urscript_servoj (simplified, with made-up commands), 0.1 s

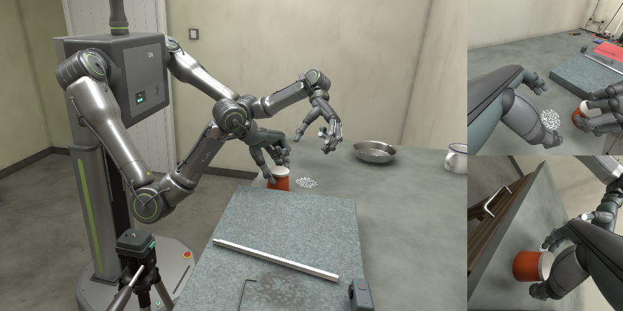R joints 33 18 116 44 -98 -56, 666 -202 978, 52 -10 -85, 21 98 1, 78, tips 18 8 148, 28 103 149, 8 103 149, -12 48 79, -25 46 71. L joints 59 1 66 51 -86 12, 751 -84 1040, -36 -56 -75, -84 54 0, 92, tips 18 -1 148, 29 -110 149, 8 -111 149, -12 -48 78, -25 -46 71. Torso joints 727. Camera 782 -1088 1421, -25 88 -40, 96 27 0
right: servoj([0.5733, 0.3120, 2.0213, 0.7687, -1.7019, -0.9713])
right: rq_move(82)
right: set_thumb([0.018, 0.008, 0.148])
right: set_index([0.028, 0.103, 0.149])
right: set_middle([0.008, 0.103, 0.149])
right: set_ring([-0.012, 0.048, 0.079])
right: set_little([-0.025, 0.046, 0.071])
left: servoj([1.0353, 0.0163, 1.1598, 0.8918, -1.4956, 0.2037])
left: rq_move(49)
left: set_thumb([0.018, -0.001, 0.148])
left: set_index([0.029, -0.110, 0.149])
left: set_middle([0.008, -0.111, 0.149])
left: set_ring([-0.012, -0.048, 0.078])
left: set_little([-0.025, -0.046, 0.071])
set_torso([0.727])

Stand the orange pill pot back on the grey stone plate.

right: servoj([0.5366, 0.3003, 2.0271, 0.7577, -1.6609, -1.0561])
right: rq_move(81)
right: set_index([0.028, 0.102, 0.149])
right: set_ring([-0.012, 0.048, 0.078])
left: servoj([1.0370, 0.0181, 1.1563, 0.8943, -1.4972, 0.2020])
left: rq_move(50)
left: set_index([0.029, -0.111, 0.149])
